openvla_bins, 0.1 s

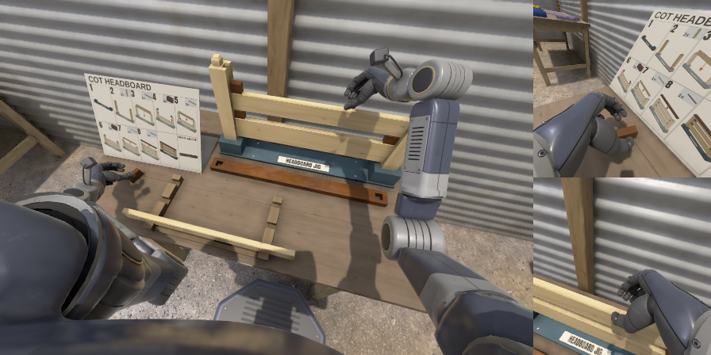R 230 -217 593, -42 27 87, 25 -89 39, 31, tips 15 24 124, 22 70 125, 4 70 126, -13 71 122, -28 72 109. L -499 -21 754, 39 -11 91, 84 46 -30, 39, tips 15 -20 125, 23 -74 125, 6 -74 125, -10 -40 66, -21 -39 60. Base. Camera 1379, 0 -55 -84

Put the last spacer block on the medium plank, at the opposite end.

128 128 128 128 128 128 82 128 128 128 128 128 128 128 128 128 128 128 128 128 128 128 128 131 133 128 128 128 89 128 124 128 128 131 128 128 131 128 128 128 128 128 128 128 128 128 128
